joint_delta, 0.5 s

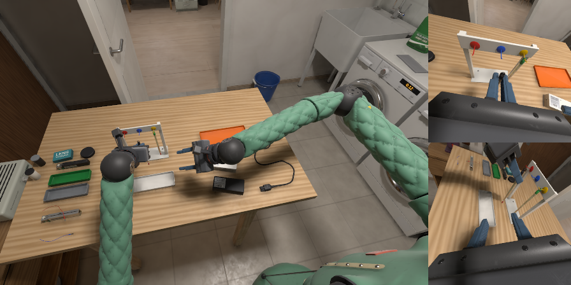R joints 95 5 -92 107 -136 49 24, 645 400 964, 44 73 -52, 83 -11 54, 50. L joints 21 56 10 117 -114 78 6, 744 536 983, 77 -24 -59, -27 -96 4, 7. Torso joints 507. Camera 196 442 1623, 58 -22 -78, -33 -94 2

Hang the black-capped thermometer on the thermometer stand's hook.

L511497485494486488487497
